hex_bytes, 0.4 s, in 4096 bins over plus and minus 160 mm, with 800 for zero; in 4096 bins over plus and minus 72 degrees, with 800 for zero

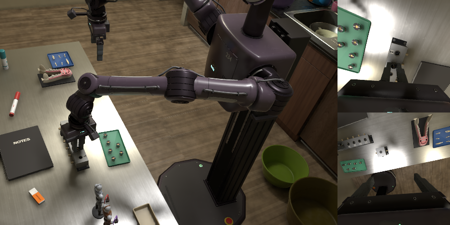R -168 737 1104, 0 100 0, -34 0 94, 110. L -186 955 790, -7 100 0, -78 -5 -62, 15. Camera 1002, 10 68 73, 99 -15 0

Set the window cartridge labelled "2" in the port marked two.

8008008008008008000008057F48047FD802CF6FFF
